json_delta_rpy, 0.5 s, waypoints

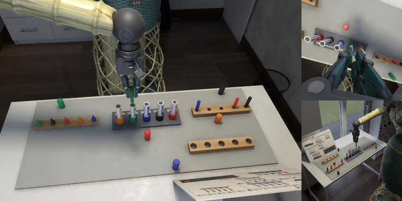R 644 -145 214, 0 0 -100, -20 -98 0, 11. Camera 1170 -268 781, -61 22 -76, 32 95 2

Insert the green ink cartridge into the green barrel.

{"arm": {"position": {"x": 0.3, "y": 0.8, "z": -28.8}, "rotation": {"roll": 0.0, "pitch": -0.1, "yaw": 0.0}, "grip": 0.00}}
